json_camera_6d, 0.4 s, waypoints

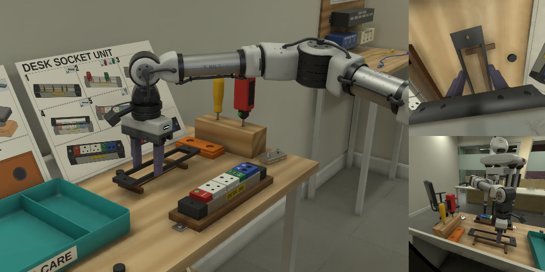R -128 69 1048, -2 93 36, -81 -23 55, 52. Base. Camera 1281, 1 -94 -35
{"arm": {"position": [-0.128, 0.069, 1.048], "rotation": [-0.592, 0.278, -0.756, -0.806, -0.227, 0.547], "gripper": 0.052}, "base": [0.000, 0.000, 0.000]}

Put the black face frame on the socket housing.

{"arm": {"position": [-0.016, 0.062, 0.966], "rotation": [-0.617, 0.272, -0.738, -0.787, -0.228, 0.573], "gripper": 0.043}, "base": [0.000, 0.000, 0.000]}
